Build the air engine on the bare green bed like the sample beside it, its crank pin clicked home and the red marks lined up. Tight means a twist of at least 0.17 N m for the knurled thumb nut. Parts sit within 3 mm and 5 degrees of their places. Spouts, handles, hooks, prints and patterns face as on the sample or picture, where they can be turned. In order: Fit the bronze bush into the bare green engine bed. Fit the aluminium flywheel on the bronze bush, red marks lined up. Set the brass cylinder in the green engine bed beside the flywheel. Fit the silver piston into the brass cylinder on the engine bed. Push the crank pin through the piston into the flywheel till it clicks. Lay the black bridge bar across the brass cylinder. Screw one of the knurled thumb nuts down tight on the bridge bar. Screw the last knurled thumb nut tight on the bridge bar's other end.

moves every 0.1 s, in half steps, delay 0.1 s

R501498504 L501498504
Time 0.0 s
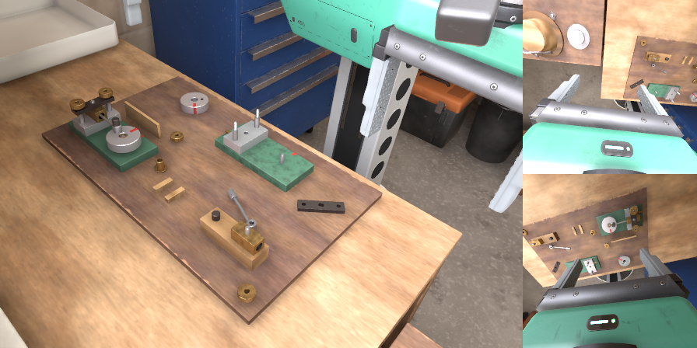C542 R447561402500600500431500572110e419518490 L539556313500600500430500572110e625515344

R494498511
R481498521
R464498540
R446498559
R434498571
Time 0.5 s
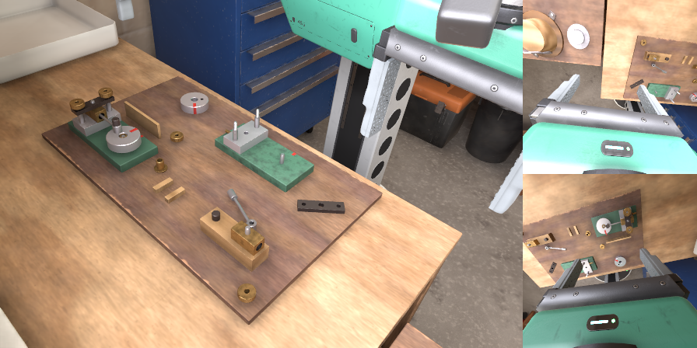C542 R440561409500600500431500572110e415520498 L539556313500600500431500572110e625516344

R431500575e480514578
R431500575e484512579
R429498576e485516577
R429496576e489518574
R429498578e493516574
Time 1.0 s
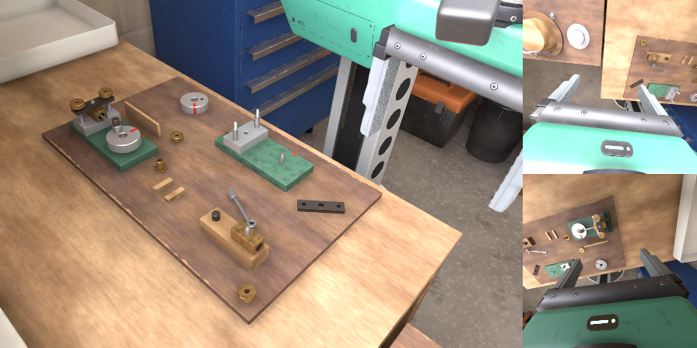C542 R423561426500600499431500572110e412523515 L539556313500600500430500572110e625516344

R431498575
R429498576
R429500576 L500498502
R432500573
R443498561
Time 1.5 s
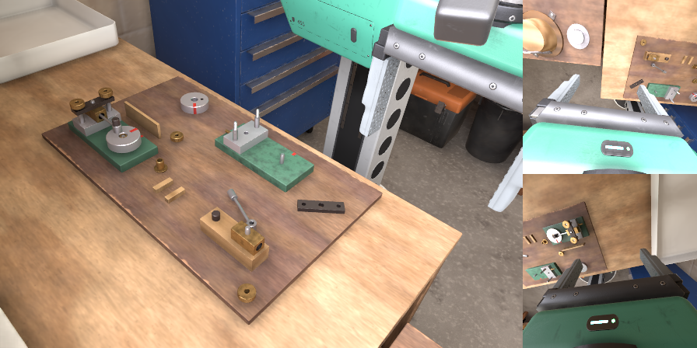C542 R403561448500600500431500572110e411529538 L538556313501600500430500572110e625516344

R455498549
R471498533e503504522
R485498519e503494510
R495496509e502494502
R501498504e500500498
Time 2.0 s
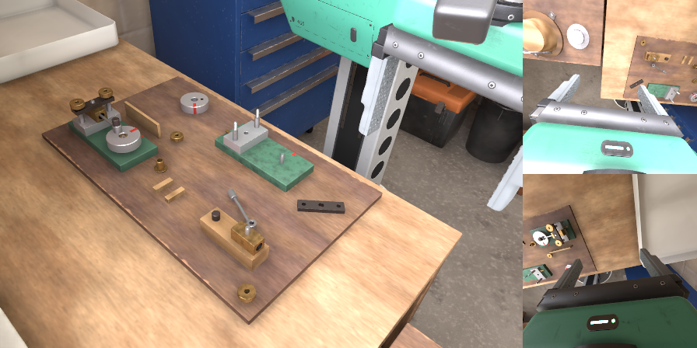C542 R395561456500600500431500572110e412530544 L538556313501600500430500572110e624516344

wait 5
R502498502
hold
hold
hold
L496498503498502500500
R502498502 L481500507498504498500
L462504514495508495500e456492489
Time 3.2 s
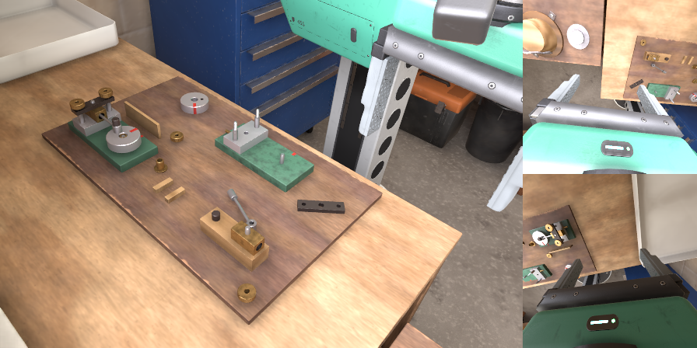C542 R395561456500600500431500572110e412530544 L538556313501600500431501573110e623515344

L439510522493512493500e437492485
L418518533491516491500e420494482
L399526544491520491500e402498481
L385536558491524491500e386506481
L376548574493528493500e376520483
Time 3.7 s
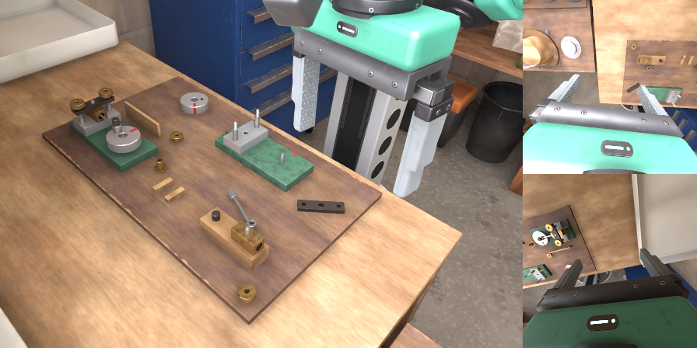C542 R395561456500600500431500572110e412530544 L517560321507599492442511581110e602514340

L367558593495532495500e366532486
L365568610498534498500e361546491
L373572623502534502500e364560498
L385574633507534503500e371570505
L398570637509530505500e379574514
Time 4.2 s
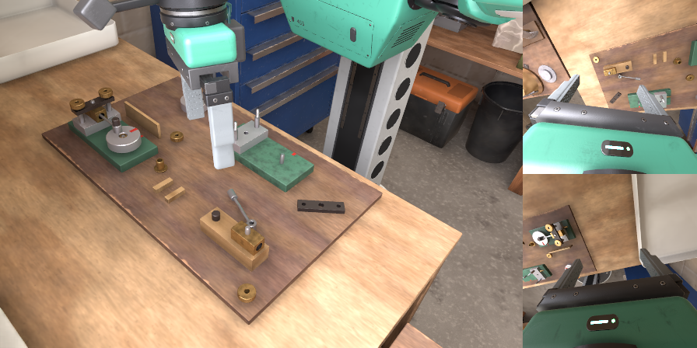C542 R395561456500600500431500572110e412530544 L483577348508599487469514594110e567526339

L412564637511528506500e394580518
L429556630513524506500e408578522
L446542611513520506500e427566523
L461530591513514506500e446554520
L476520568511510504500e462544516
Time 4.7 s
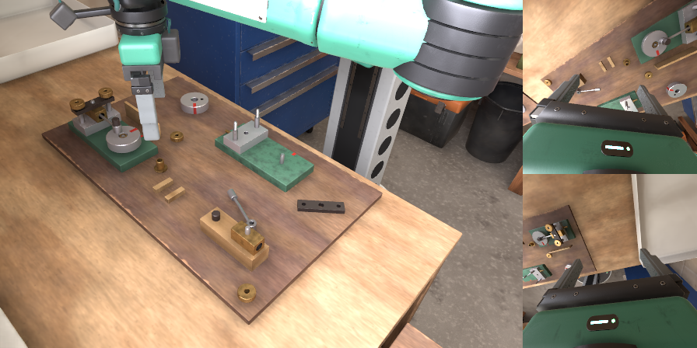C542 R395561456500600500431500572110e412530545 L463591378502600495489505599110e547541344

L490510538507506503500
L498504514
hold
hold
hold
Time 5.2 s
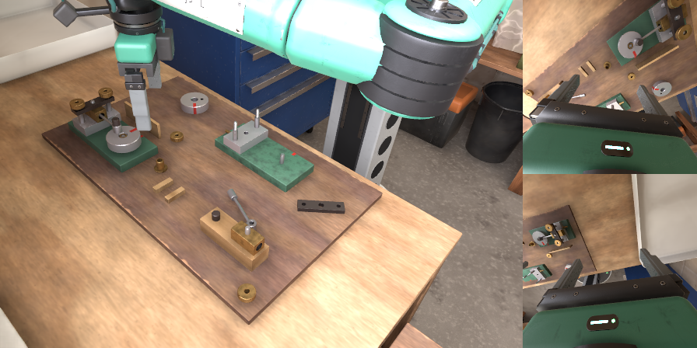C542 R395561456500600500431500572110e412530545 L460595388500600500494500600110e542547346

hold
hold
L506496499
hold
L504496499
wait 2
L504506499500506500460
L504514499500514500460
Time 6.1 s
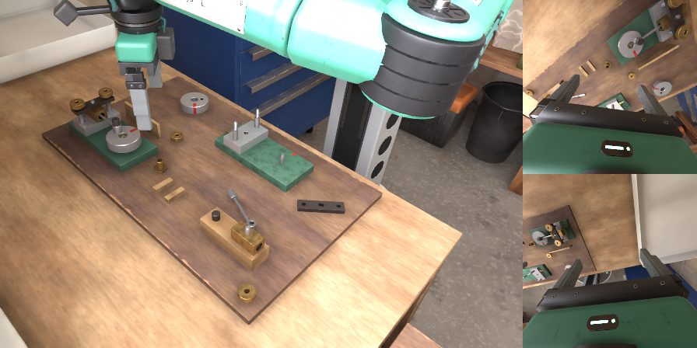C542 R395561456500600500431500572110e412530545 L460594388500600500493500600110e542547346

L504528499500522500460
L504540497498528500460
L504552497498532500462
L504556497500534500500
L504560497500532500500
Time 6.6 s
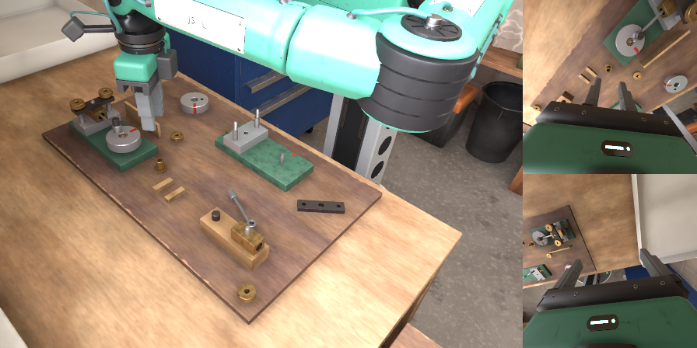C542 R395561456500600500431500572110e412530545 L460603388501600499514500599026e542551345

L506562499500528500500
L504552499498520502500
L504538499498510502500e502516500
L504522499500504500500e500504500
L502510500e496506503
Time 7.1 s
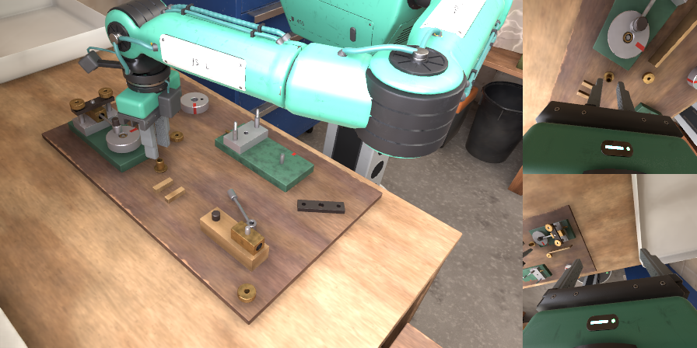C542 R395561456500600500431500572110e412530545 L461618387500600499535501594027e543559345

L502502500e496506503
hold
hold
hold
hold
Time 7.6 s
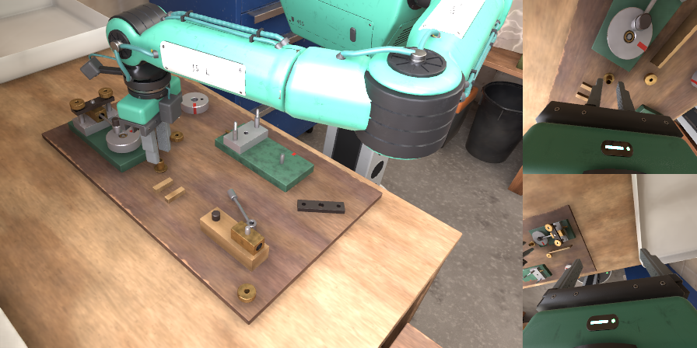C542 R395561456500600500431500572110e412530545 L461619387501600499536500593027e543559345

L504510499
L504522497
L504526497
L502520498
L502514500
L502508502
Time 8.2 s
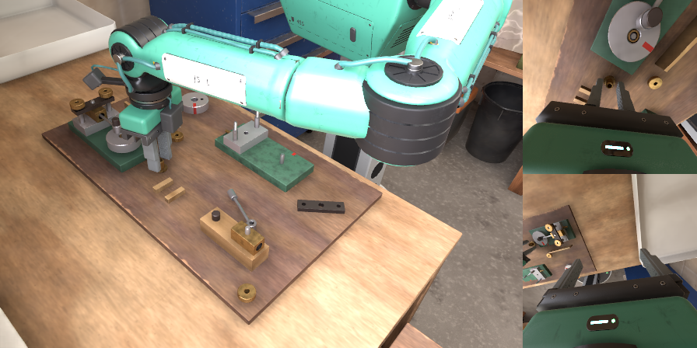C542 R395561456500600500431500572110e412530544 L461624387501600499536500593027e543562345

hold
hold
L502498500500500502473
hold
hold
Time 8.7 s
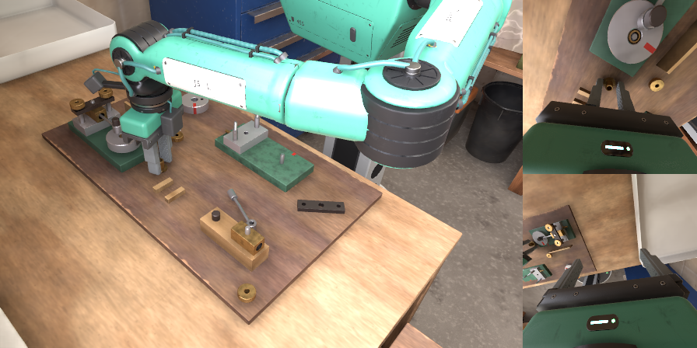C542 R395561456500600500431500572110e412530545 L461625387500600499536501593013e543563345

hold
L504496499
L510484500
L520470501500504500500
L545460503500508500500
L569458504500512500500
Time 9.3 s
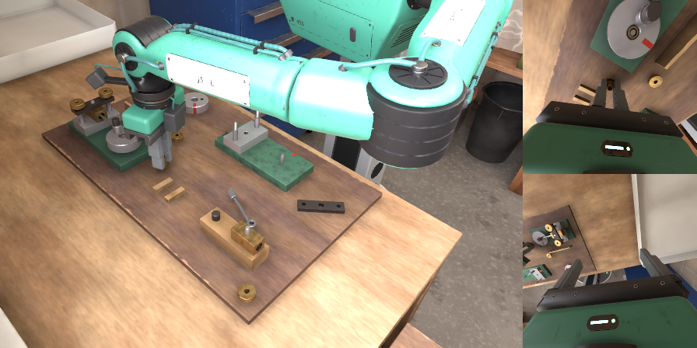C542 R395561456500600500431500572110e412530545 L463621387500600499537501593013e547561343

L587462503500516500500e560476471
L598468505500518500500
L602474507500518498500
L602478507500518498500
L602484507500520498500
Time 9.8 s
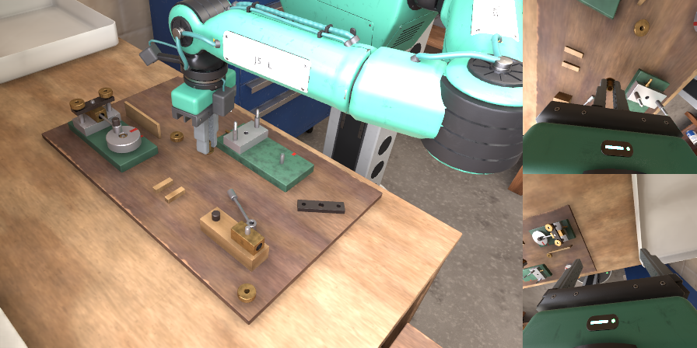C542 R395561456500600500431500572110e412530545 L484614388499600499549501587013e561556337

L604490506500520500500
L600496505502518500500
L588500505502516498500e571498489
L565506504500512498500e550498494
L541510504500508500500
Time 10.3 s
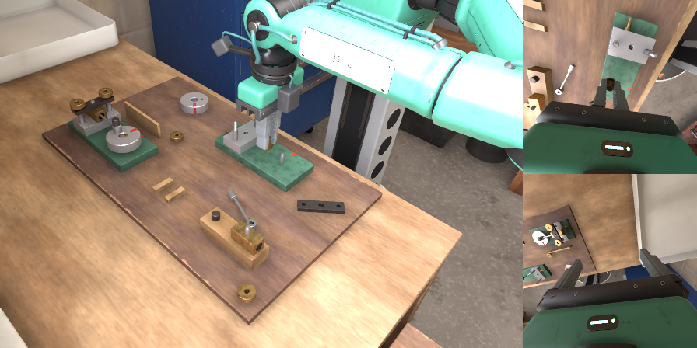C542 R395561456500600500431500572110e412530545 L511611389500600499564501577013e584555332

L523510503
L510506500
L504504501
hold
hold
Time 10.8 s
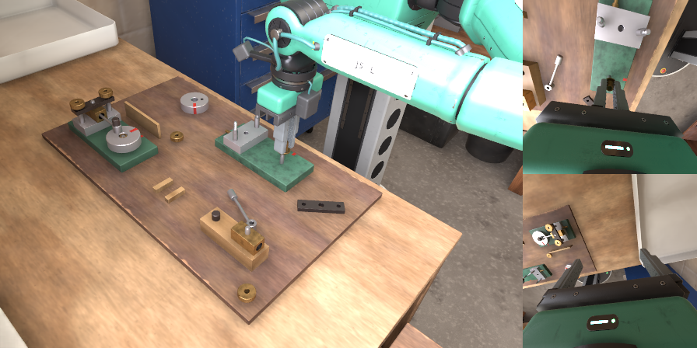C542 R395561456500600500431500572110e412530544 L515614390500600499565501576013e587556332

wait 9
L500502500
L500506500500500498500
L500510500
L502510500
L502510500
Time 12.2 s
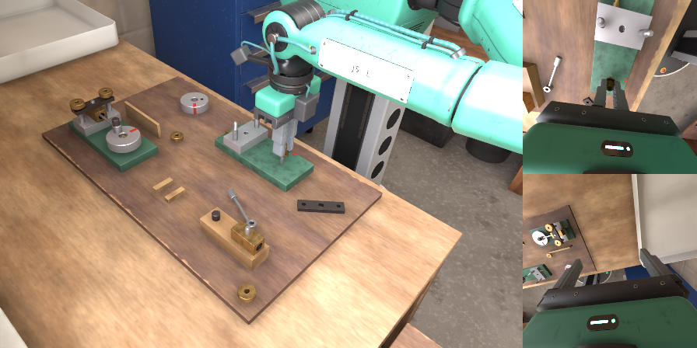C542 R395561456500600500431500572110e412530544 L515616390501600499565500576013e586557332

L502510502
L502512502
L502512500
L502510500
L502510500
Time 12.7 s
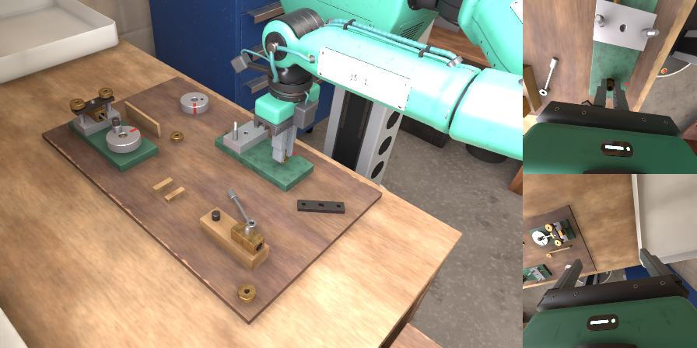C542 R395561456500600500431500572110e412530544 L515619390501600499565500576013e586559332

L502510502
L502506500
L502504500
hold
hold
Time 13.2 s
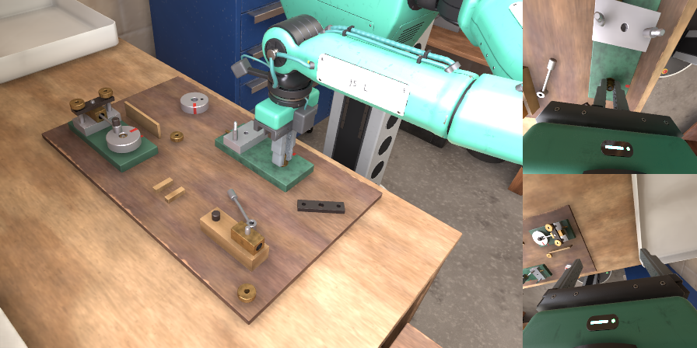C542 R395561456500600500431500572110e412530544 L515621390501600499565500576013e586560332

hold
L502500502500500500511
hold
hold
L502488500
L502472500
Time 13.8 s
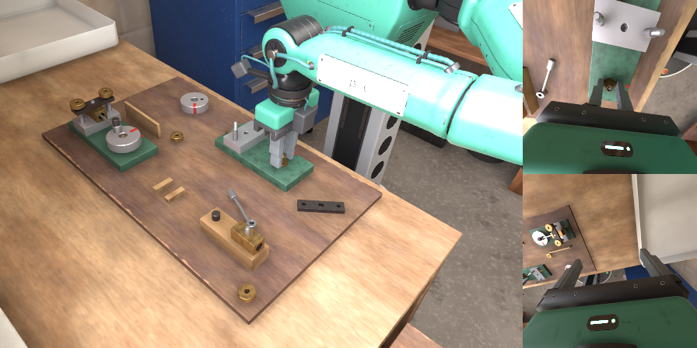C542 R395561456500600500431500572110e412530544 L515621390501600499565500576024e586560332

L497452507
L488436514498502500540
L472436531500506500540e448464504
L457446547500510500540e425466509
L443462563500514500528e398478520
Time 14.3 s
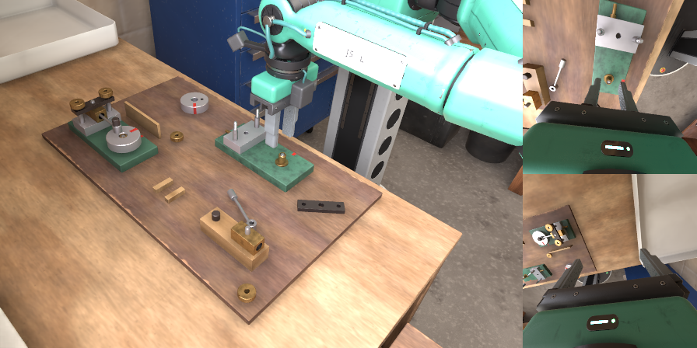C542 R395561456500600500431500572110e412530544 L511607394501600499568500574055e576552333

L434480573500516500500e387492527
L429494578500516502500e388496533
L431504577500516502500
L431510577500516502500
L431516577500516502500
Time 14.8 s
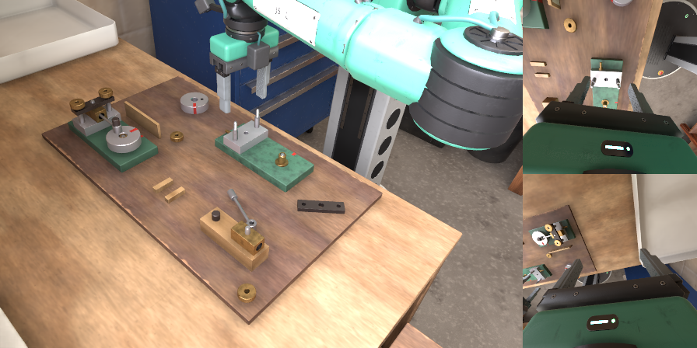C542 R395561456500600500431500572110e412531544 L493605413500600499577501563073e547551343

L431524575500514500500
L434528573500514500500
L436532570500514502500
L443538563502514502500e437520554
Re497500496 L457538549502510502500
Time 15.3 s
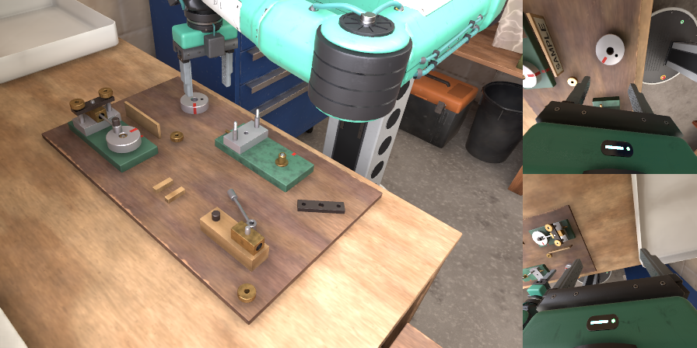C542 R395561456500600500431500572110e412530544 L474612433501600499585500553073e525556358

L474534530500506502500
L488528514500504502500
L495512505
L502506502
L504502499
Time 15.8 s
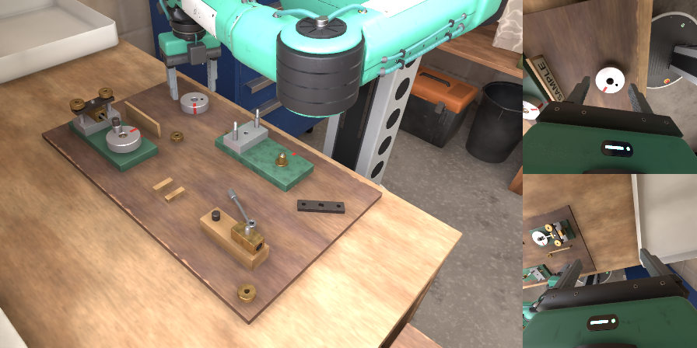C542 R395561456500600500431500572110e412531544 L469619438500600499588500548073e521559363

hold
hold
L502498500
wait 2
L502510500
L504524497
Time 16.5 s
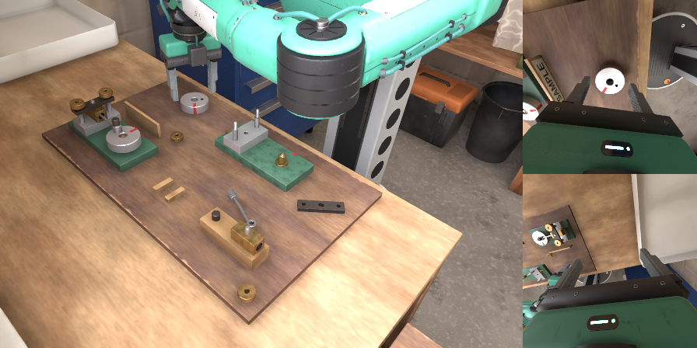C542 R395561456500600500431500572110e412531544 L469620438500600499587501548073e521560363

L504528499
L504520499
L502512500
L502508500
hold
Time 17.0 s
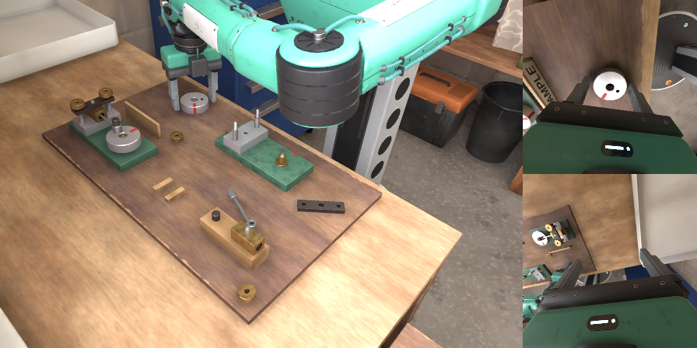C542 R395561456500600500431500572110e412531544 L469626438500600499587501548073e521563363

hold
L502498500500500500460
L502498500500500500460
L502498500500500500460
L502498502500500500490
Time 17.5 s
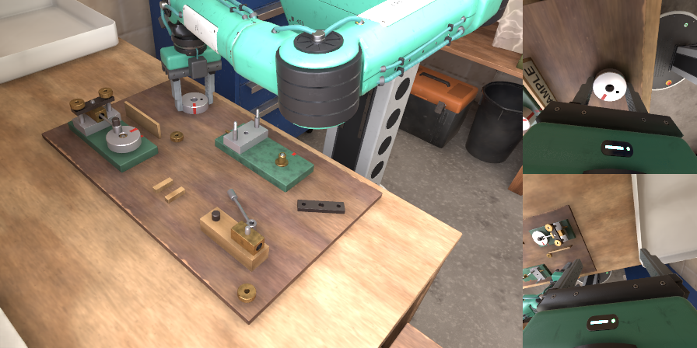C542 R395561456500600500431500572110e412531544 L469626438500600499587500548058e521563363

L504496499498500500490
L506482499498498500490
L507464495500494500500e503474493
L514450488500482500500
L521444479500472500500
L526450474500466500500
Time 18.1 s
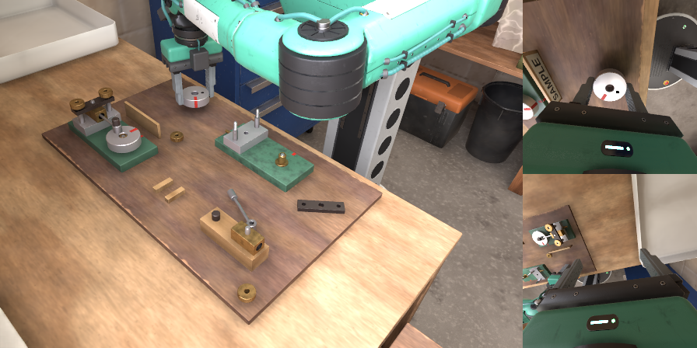C542 R395561456500600500431500572110e412531544 L470620437500600499584501554058e522559361

L528460471500462500500
L530468471500462500500
L530474473500462500500
L528476473500462500500
L528480473500462500500
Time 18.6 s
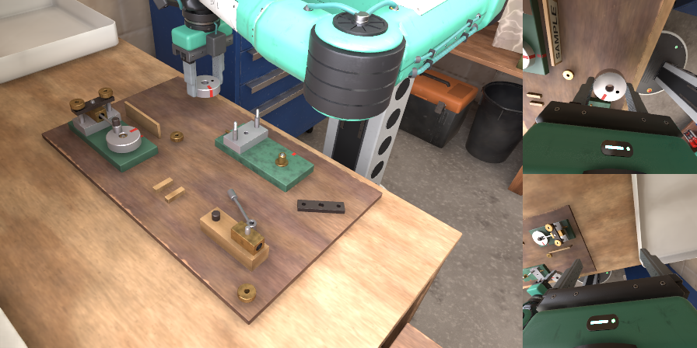C542 R395561456500600500431500572110e412531544 L477610430500600499562501579058e529554354

L530482471500464498500
L530484471500464498500
L530484471500462500500
L528486471500462500500
L528488471500462500500
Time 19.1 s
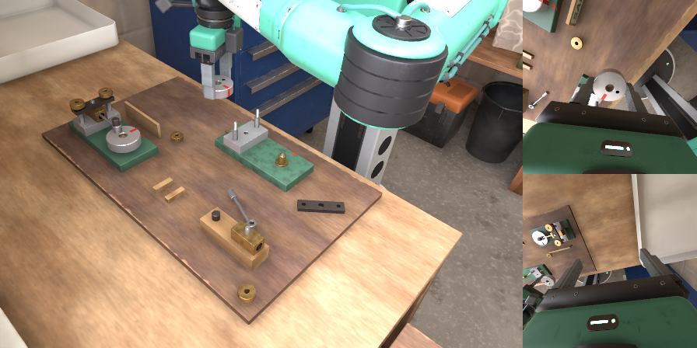C542 R395561456500600500431500572110e412531544 L484606422501600499532501595058e538552348

L530488473500462500500
L530488473500462500500e539490478
Re500498498 L528490471500464500500e537490480
L528490471500464500500e539494480
L530492473500464498500e539496480
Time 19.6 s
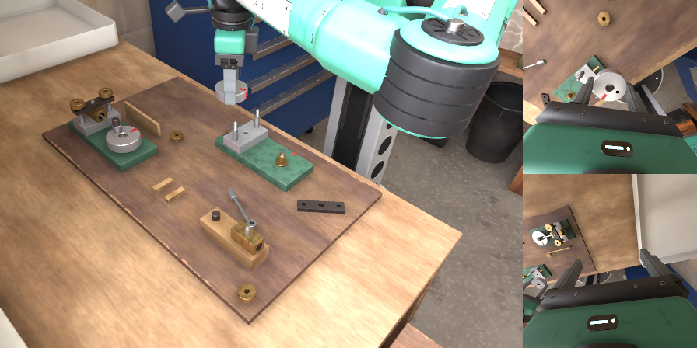C542 R395561456500600500431500572110e412531544 L491603415501600499497501600058e548550342

L530494473500462498500
L528494471500462500500
L528494471500462500500
L530496471500462500500
L528496473500462500500
